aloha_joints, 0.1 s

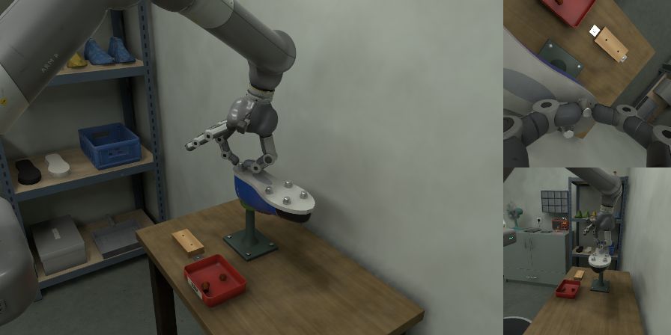R joints 8 41 19 82 -21 78 -139, 651 113 231, -15 22 -97, -54 80 26, 11, tips 0 -19 158, 30 125 157, 0 16 160, -30 125 157. Torso joints 747. Camera 128 -648 644, 54 73 -41, 81 -59 0
[0.138, 0.711, 0.335, 1.426, -0.363, 1.360, -2.423, 0.07, 0.000, -0.019, 0.158, 0.030, 0.125, 0.157, 0.000, 0.016, 0.160, -0.030, 0.125, 0.157, 0.747]

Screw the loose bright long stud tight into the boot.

[0.137, 0.711, 0.335, 1.426, -0.362, 1.360, -2.422, 0.05, 0.000, -0.019, 0.157, 0.030, 0.125, 0.157, 0.000, 0.011, 0.159, -0.030, 0.124, 0.157, 0.747]
